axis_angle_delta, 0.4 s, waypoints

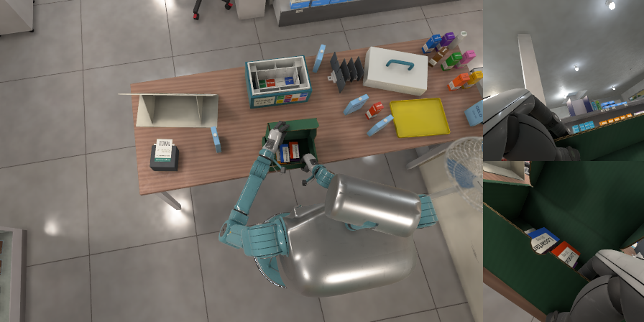R 379 -53 796, 9 17 -98, 100 -4 9, 2, tips 15 33 124, 20 47 124, 5 53 123. L 495 37 1036, 59 -68 -43, -56 4 -83, 1, tips 15 -37 124, 21 -53 126, 4 -54 125. Base. Camera 4 325 2278, 29 -6 -96, -18 -98 0

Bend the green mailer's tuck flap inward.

right position: -0.3 -0.1 -1.0; rotation: -0.05 0.99 -0.14 1.0; gripper: 0.0; thumb: 0.1 1.0 -0.3; index: 0.0 -0.4 -0.2; middle: 0.0 -0.1 0.1
left position: 0.1 0.0 -0.1; rotation: 0.34 0.93 -0.10 0.1; gripper: 2.8; thumb: 0.0 1.4 0.0; index: 0.0 -1.9 -0.1; middle: 0.0 -1.5 0.0
base: 0.0 0.0 0.0
